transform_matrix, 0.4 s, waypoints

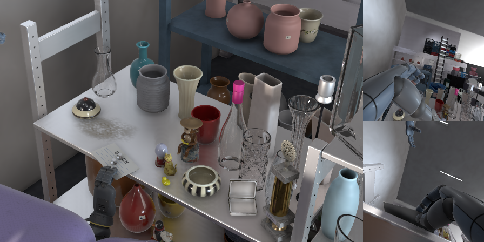R 505 -21 6, 97 13 18, -17 -7 98, 0, tips 17 32 106, 26 46 107, 7 46 107. L 367 206 384, 29 -86 -43, -92 -13 -37, 83, tips 17 11 104, 26 -92 107, 7 -92 107. Camera -576 -705 1088, 75 33 -58, 42 -91 3
right matrix: -0.145 -0.170 0.975 0.505 0.988 -0.070 0.135 -0.021 0.046 0.983 0.179 0.006; gripper: 0.000; thumb: 0.017 0.032 0.106; index: 0.026 0.046 0.107; middle: 0.007 0.046 0.107
left matrix: -0.266 -0.919 0.291 0.367 -0.501 -0.126 -0.856 0.206 0.823 -0.374 -0.427 0.384; gripper: 0.083; thumb: 0.017 0.011 0.104; index: 0.026 -0.092 0.107; middle: 0.007 -0.092 0.107

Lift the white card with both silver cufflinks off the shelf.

right matrix: -0.145 -0.189 0.971 0.505 0.989 -0.045 0.139 -0.021 0.018 0.981 0.193 0.010; thumb: 0.018 0.040 0.103; index: 0.026 0.039 0.104; middle: 0.007 0.042 0.105
left matrix: -0.267 -0.918 0.292 0.367 -0.502 -0.126 -0.856 0.206 0.823 -0.375 -0.427 0.384
